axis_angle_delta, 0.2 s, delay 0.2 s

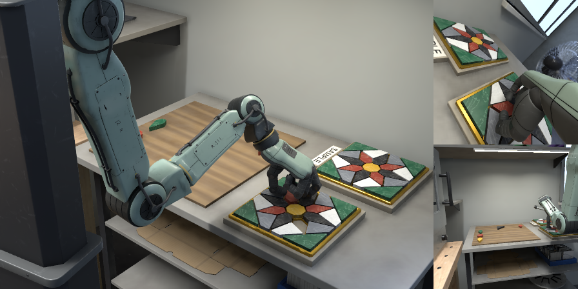R 520 -238 32, 0 0 -100, 18 -98 0, 15, tips 22 32 130, 24 78 131, 8 53 76, -13 51 67. Base. Camera -633 -633 821, 78 41 -47, 47 -88 1

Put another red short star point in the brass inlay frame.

position: 0.0 0.0 0.0; gripper: 1.6; thumb: 0.0 -0.1 0.0; index: 0.0 0.1 0.0; middle: 0.0 0.0 0.0; ring: 0.0 0.0 0.0
base: 0.0 0.0 0.0
